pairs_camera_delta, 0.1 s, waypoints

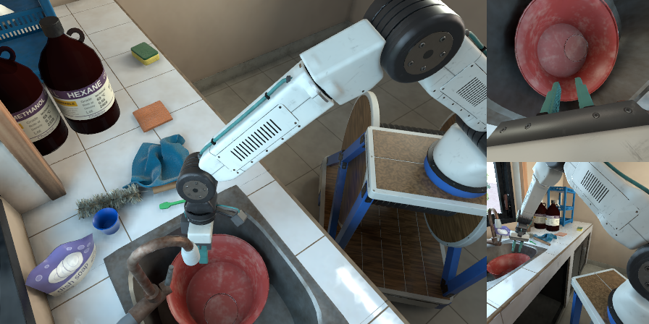R -92 213 785, -2 82 58, 1 58 -82, 29. Camera 1555, 1 -61 -79

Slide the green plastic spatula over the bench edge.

position x=-12 y=-27 z=-7 rotation rx=+3.3 ry=-1.3 rz=-2.9
